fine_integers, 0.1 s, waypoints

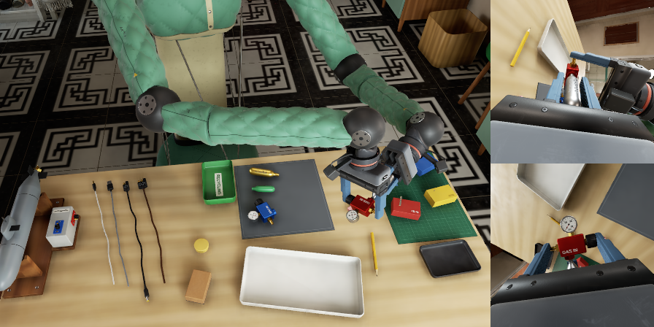R 901 272 129, 28 7 -96, -85 -44 -28, 82. L 886 315 143, 53 -80 -30, -13 -43 89, 31. Camera 1373 -118 920, -64 15 -76, 24 97 -2
90132,27209,12917,-24792,15341,-2988,8232,88607,31476,14296,19168,2208,6382,3113

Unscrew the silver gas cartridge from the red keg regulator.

90101,27266,12968,-24875,15237,-3041,7247,88608,31497,14303,19234,2105,6447,3113
